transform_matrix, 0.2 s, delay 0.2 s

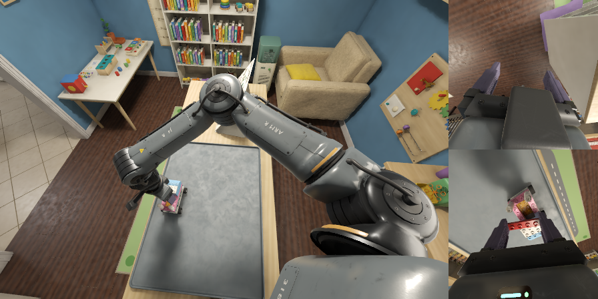R 510 -82 160, 0 0 -100, 99 12 0, 63. L 207 611 97, 0 0 -100, 0 -100 0, 94. Base. Head -55 58. Camera 200 -57 830, 31 -44 -85, -82 -58 0
right matrix: -0.124 0.992 -0.002 0.510 0.992 0.124 -0.001 -0.082 0.000 -0.002 -1.000 0.160; gripper: 0.063
left matrix: 1.000 0.000 -0.001 0.207 0.000 -1.000 0.000 0.611 -0.001 0.000 -1.000 0.097; gripper: 0.094
base: 0.000 0.000 0.000
head: -0.958 1.007

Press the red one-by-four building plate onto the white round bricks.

right matrix: -0.450 0.893 -0.002 0.499 0.893 0.450 -0.003 -0.052 -0.002 -0.003 -1.000 0.147; gripper: 0.053
left matrix: 1.000 0.000 0.000 0.207 0.000 -1.000 0.000 0.611 0.000 0.000 -1.000 0.098
